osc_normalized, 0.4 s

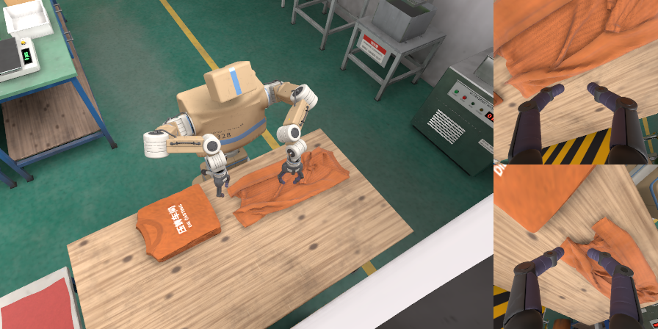R 365 -185 980, 7 6 -100, -70 71 0, 36, tips 0 -27 146, 0 26 146. L 467 105 981, 8 -4 -100, 43 90 0, 36, tips 0 27 146, 0 -26 146. Base. Camera 986 -408 2178, -49 26 -83, 47 89 1

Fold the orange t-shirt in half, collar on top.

[0.000, -0.004, -0.001, 0.000, 0.000, 0.000, 0.43, 0.000, 0.000, 0.000, 0.000, 0.000, 0.000, 0.001, -0.004, 0.000, 0.003, -0.001, 0.000, 0.42, 0.000, 0.000, 0.000, 0.000, 0.000, 0.000, -0.077, -0.506, -0.002]
